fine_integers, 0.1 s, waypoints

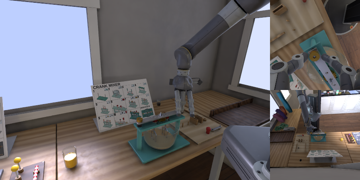R 419 264 1003, -5 0 -100, -100 0 5, 35, tips 0 -30 175, 30 124 157, 0 28 178, -30 125 157. Base. Camera -318 446 1342, 94 8 -32, 9 -100 1
41921,26396,100319,21884,-21992,-578,3491,0,-3041,17537,3034,12434,15714,0,2780,17814,-3034,12457,15691,0,0,0

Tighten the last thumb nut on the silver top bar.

41938,26418,100321,25851,-17031,-433,3533,0,-3109,17627,3034,12462,15689,0,2720,17801,-3034,12462,15685,19,4,0
